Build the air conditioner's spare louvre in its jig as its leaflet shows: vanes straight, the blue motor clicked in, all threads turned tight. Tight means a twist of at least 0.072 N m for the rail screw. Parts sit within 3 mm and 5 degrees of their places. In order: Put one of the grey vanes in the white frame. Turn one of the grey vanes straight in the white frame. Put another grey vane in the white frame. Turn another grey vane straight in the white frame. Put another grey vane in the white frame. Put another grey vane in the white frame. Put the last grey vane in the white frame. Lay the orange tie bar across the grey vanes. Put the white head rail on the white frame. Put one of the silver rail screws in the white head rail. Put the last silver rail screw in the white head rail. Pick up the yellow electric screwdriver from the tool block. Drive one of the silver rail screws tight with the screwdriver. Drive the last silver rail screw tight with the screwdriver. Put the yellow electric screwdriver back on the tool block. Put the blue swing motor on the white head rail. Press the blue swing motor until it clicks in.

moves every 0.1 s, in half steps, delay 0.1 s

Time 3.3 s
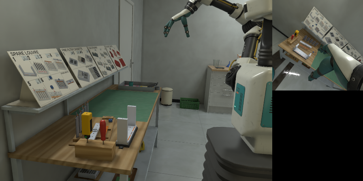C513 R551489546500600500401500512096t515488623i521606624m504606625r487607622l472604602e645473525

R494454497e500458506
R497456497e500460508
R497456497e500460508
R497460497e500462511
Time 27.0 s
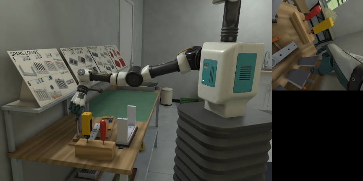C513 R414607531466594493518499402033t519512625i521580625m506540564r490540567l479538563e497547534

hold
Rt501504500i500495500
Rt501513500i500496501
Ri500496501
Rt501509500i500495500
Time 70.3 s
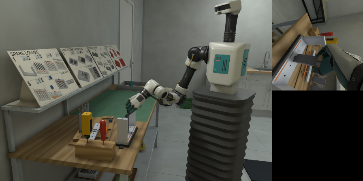C513 R487608547440577523463500407025t515519624i516575625m507544564r490541557l478541552e573597613

R499496496503540500500m500501499r499501499l500501499
R499496496500540500500
R500498494500538500500
R500498494501538501500
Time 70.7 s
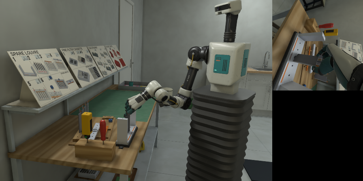C513 R486608547450577540437500422026t515519624i516575625m507545563r490542556l478542551e578600594

R500496494501540501500
R499496496501540501500
R499498496500538500500
R497498497500538500500
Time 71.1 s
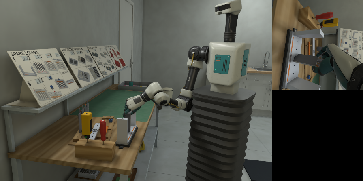C513 R486608547463577553418500442026t515519624i516575625m507545563r489542556l478542551e579599583

R497496497500538500500
R497496497501538501500
R499496496501538501500
R500496497501538499500
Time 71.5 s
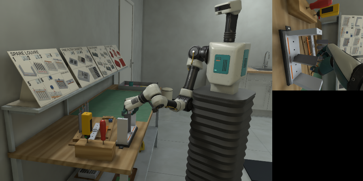C513 R486608547478576561406500466026t515519624i516575625m507545563r489542556l478542551e575596574

R499496499501538499500
R497496500500538500500
R497496500500538500500
R497496500500538500500
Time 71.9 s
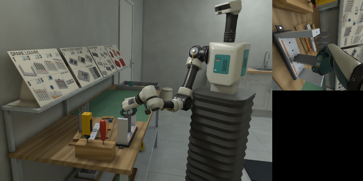C513 R486608547496576564400500493026t515519624i516575625m507545563r489542556l478542551e569592568

R497496500500536500500
R500496500500530500500
R500496500500524500500
R500496500500516500500
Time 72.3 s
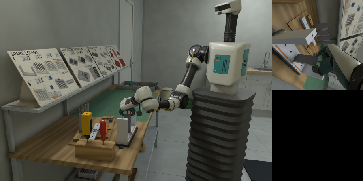C513 R485608547508576564401500513026t515519624i516575625m507545563r489542556l478542551e564588564

R501496501500510500500
R503496500
hold
hold
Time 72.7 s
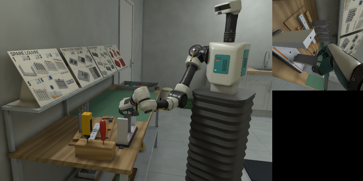C513 R485608547513576564402500519026t515519624i516575625m507545563r489542556l478542551e562586562

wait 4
R506496503
hold
hold
hold
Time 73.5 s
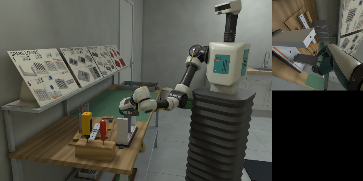C513 R486608547512576564402500519026t515519624i516575625m507545563r489542556l478542551e562587562

Rt501513498i501487498r500501500
Rt500504499i500495499r500501500
Rt500499500i500501500r500499500
Rt500497500i500503500r500499500
Rt500496500i501505500
hold
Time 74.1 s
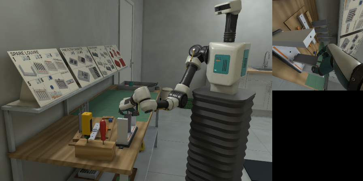C513 R486608547513576564402500519030t515516624i515578626m507545563r490542556l478542551e562586562

Rt500497500i500502500m500499502r500500502l500499501
Rm500499506r500500504l500498504
Rr500499503l501497504
Rm500500506r500499506l501499505
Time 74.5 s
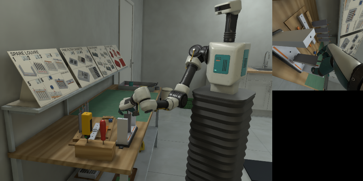C513 R486608547513576564402500519033t515514624i515580625m507544566r490542559l478540553e562586562

Rm500500506r500500504
Rr500500504l500500503
Rl501499502
Rm500500502r500500502l500500502
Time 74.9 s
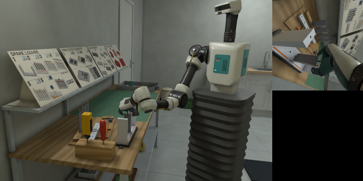C513 R486608547513576564402500519033t515513624i515580626m507544573r490541564l479539558e562586562

R503482500r500500502
R503458500l500500501
R499438499500496500500r500499501
R492432497499488499500
R482440495499478499500
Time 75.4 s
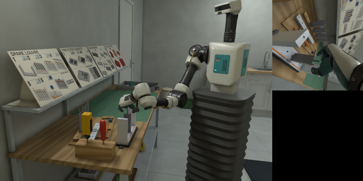C513 R485601547512576564402501518033t515513624i515580626m507544575r490541566l478539559e561585561

R470454495500468497500
R460468496500464497500
R453476497500462497500
R451484497497462497500
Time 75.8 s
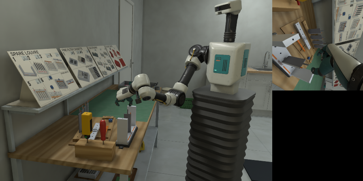C513 R477591546499576564400503495033t515513624i515580626m507544575r490540566l478539559e557584563

R449490499499460499500
R446492499499460499500
R448496500499462499500
R445496500497462500500
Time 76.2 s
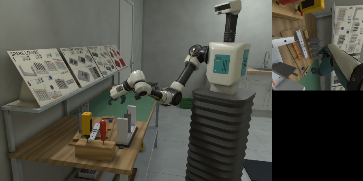C513 R467590545485577562404505471033t515513624i515580626m507544575r490540566l478539559e553583567

R446498502497462500500
R445498500497460500500
R443500501499460499500
R445500503500462500500
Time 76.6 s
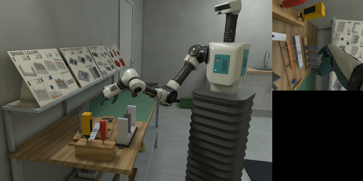C513 R453591545468578554418505443033t515513624i515580626m507544575r490540566l478539559e546581576

R445500503499462501500
R448500503497462500500
R448500503497460500500
R446500504497460500500
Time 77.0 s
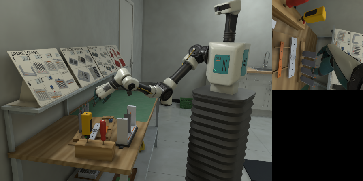C513 R442591545457578545433506426033t515513624i515580626m507544575r490540566l478539559e541579581

R448500506497460503500
R448500506497462503500
R450500506497462503500
R452500507496462501500
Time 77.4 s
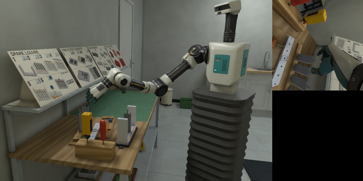C513 R429592546445578529459504409033t515513624i515580626m507544575r490540566l478539559e532571587

R456500509497462503500
R460500510496464504500
R470500509496470504500
R479500507496476504500
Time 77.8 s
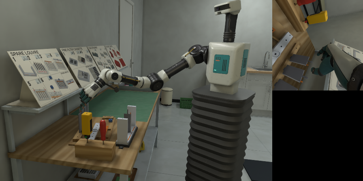C513 R419593547438578512483501401033t515513624i515580626m507544575r490540566l478539559e526562589

R489506505497484503500
R497510503499490501500
R501512501
R503506500
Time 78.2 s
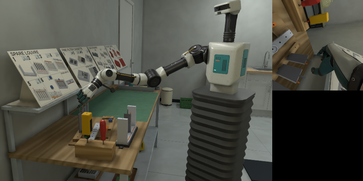C513 R416595547436577504493500400033t515513624i515580626m507544575r490540566l478539559e524559588

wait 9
R506494500
hold
hold
hold
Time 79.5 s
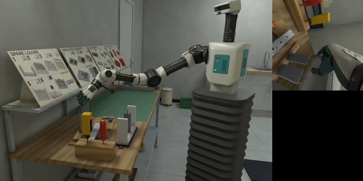C513 R416596547436577504493500400033t515513624i515580626m507544575r490540566l478539559e524558588

R503514500501498501500
R503532500501496501500
R504542499
R504538499
R506530500
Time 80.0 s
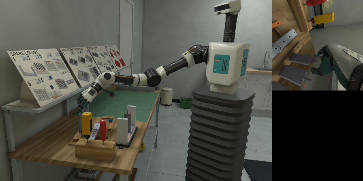C513 R416603547436577503495500400033t515513624i515580626m507544575r490540566l478539559e524557585

R506520500
R507510502
hold
hold
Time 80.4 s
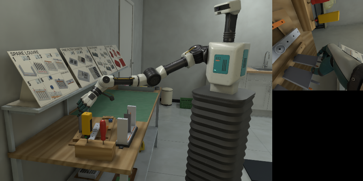C513 R416608547436576503495500400033t515513624i515580626m507544575r490540566l478539559e523556584

hold
Rt500505500i500495500
hold
Rt500505500i500495500
Rt500504500i500495500
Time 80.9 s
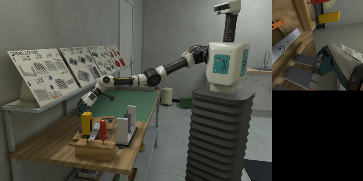C513 R416608547436576503495500400028t515517625i515576626m507544575r490540566l478539559e523556584

Rm500500499
Rt500510498i501489498m500500497r500501498l501501498
Rt501517496i502484496r500500497
Rt501517496i502484496m500500497l501501497
Rt501519496i502483496m500500497r500500497
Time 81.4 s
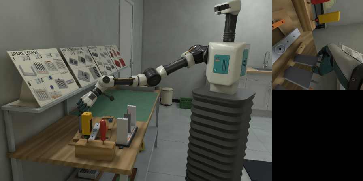C513 R416608547436576503495500400025t515518624i516574625m507544572r490540564l479540557e523556584

Rm500500497r500500497l500500498
Rt501518497m500500497l500500498
Rm500500497r500500497l500500498
hold
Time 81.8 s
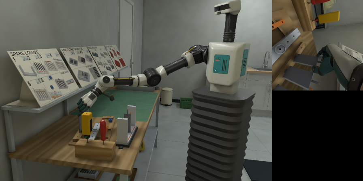C513 R416608547436576503495500400025t515519624i516574625m507544568r490540561l479540555e523556584

R504492502m500500497r500501497l500501498
R506476500
R507458499500502500500m500500497r500501498l500501498
R516452496501510499500
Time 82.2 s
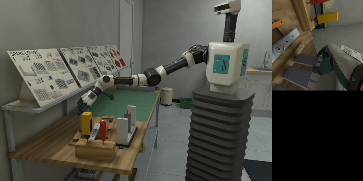C513 R416606547436576503495500400025t515519624i516574625m507544565r490541558l478541553e523556584

R527456491502520496500
R540468487502530496500m500501499r500501499l500501499
R547476483502538496500
R551486484502540496500
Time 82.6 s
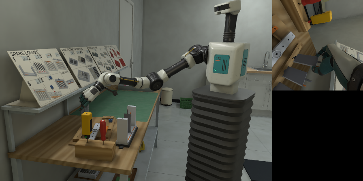C513 R421599545439578514480502402025t515519624i516574625m507544563r490542557l478542551e527564588

R553488486502540496500r499501499
R553492489503540497500
R554492490501540499500
R554494490503540500500
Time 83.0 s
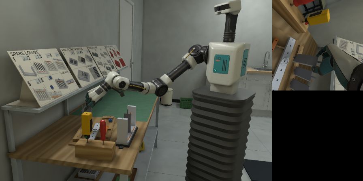C513 R431597543448579531453504412026t515519624i516574625m507545563r490543556l478542551e535573585

R555496491503540500500
R557496490501540501500
R555494491501540501500
R555496491501540501500t502518496i501482496
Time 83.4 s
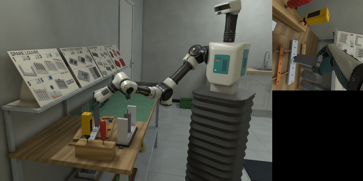C513 R442597542458579545431504428012t516528623i517564623m507545563r489543556l478542551e542579579

R555496491503540500500t500508498i500493499
R553496491503540500500t499494503i498507504m499499511r501498510l501497509
R536496494501526501500t498493504i498507504
Rt499495503i499505503
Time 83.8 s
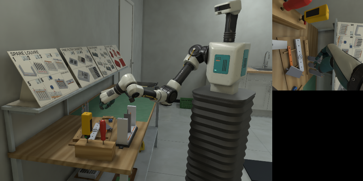C513 R454596540472578555413503451005t516532623i516562625m506543571r490541563l479539557e549581570

Rt499502501i500497501
Rt500506500i500495500m500500501
R503496500t500506500i500494500
Rt500505500i501494500
